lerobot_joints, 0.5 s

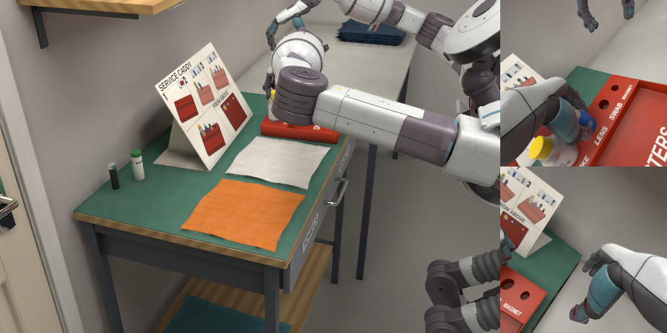R joints 126 74 -68 89 83 -76 10, 782 -562 192, 0 0 -100, 100 7 0, 86, tips 22 4 154, 30 111 155, 6 111 154. L joints 137 1 -95 86 69 -67 64, 740 -324 81, 0 0 -100, -88 47 0, 30, tips 21 -33 153, 30 -84 155, 5 -82 154. Torso joints 287. Base. Camera 329 1274 799, 27 -81 -51, -95 -30 -3
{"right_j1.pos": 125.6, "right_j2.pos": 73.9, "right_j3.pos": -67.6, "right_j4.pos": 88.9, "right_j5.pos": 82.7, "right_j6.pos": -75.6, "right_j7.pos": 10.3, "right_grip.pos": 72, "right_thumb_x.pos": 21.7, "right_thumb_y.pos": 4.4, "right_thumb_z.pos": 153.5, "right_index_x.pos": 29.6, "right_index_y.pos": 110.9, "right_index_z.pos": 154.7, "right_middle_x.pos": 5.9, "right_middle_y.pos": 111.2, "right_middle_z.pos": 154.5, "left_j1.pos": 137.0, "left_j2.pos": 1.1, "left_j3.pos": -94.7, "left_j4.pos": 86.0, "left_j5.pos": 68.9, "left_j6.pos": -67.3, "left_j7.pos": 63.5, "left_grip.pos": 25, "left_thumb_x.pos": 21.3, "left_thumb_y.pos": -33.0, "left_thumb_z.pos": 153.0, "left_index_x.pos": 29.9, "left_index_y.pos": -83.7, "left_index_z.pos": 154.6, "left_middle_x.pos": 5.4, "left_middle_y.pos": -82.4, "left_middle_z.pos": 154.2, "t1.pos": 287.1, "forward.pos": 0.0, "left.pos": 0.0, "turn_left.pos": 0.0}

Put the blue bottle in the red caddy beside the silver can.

{"right_j1.pos": 125.6, "right_j2.pos": 73.9, "right_j3.pos": -67.5, "right_j4.pos": 88.9, "right_j5.pos": 82.7, "right_j6.pos": -75.6, "right_j7.pos": 10.3, "right_grip.pos": 73, "right_thumb_x.pos": 21.6, "right_thumb_y.pos": 4.1, "right_thumb_z.pos": 153.5, "right_index_x.pos": 29.6, "right_index_y.pos": 111.1, "right_index_z.pos": 154.7, "right_middle_x.pos": 5.9, "right_middle_y.pos": 111.4, "right_middle_z.pos": 154.5, "left_j1.pos": 138.4, "left_j2.pos": 1.1, "left_j3.pos": -93.1, "left_j4.pos": 85.5, "left_j5.pos": 70.8, "left_j6.pos": -68.7, "left_j7.pos": 62.3, "left_grip.pos": 30, "left_thumb_x.pos": 21.1, "left_thumb_y.pos": -29.1, "left_thumb_z.pos": 153.2, "left_index_x.pos": 30.0, "left_index_y.pos": -87.1, "left_index_z.pos": 154.7, "left_middle_x.pos": 5.4, "left_middle_y.pos": -85.4, "left_middle_z.pos": 154.2, "t1.pos": 287.3, "forward.pos": 0.0, "left.pos": 0.2, "turn_left.pos": 0.0}
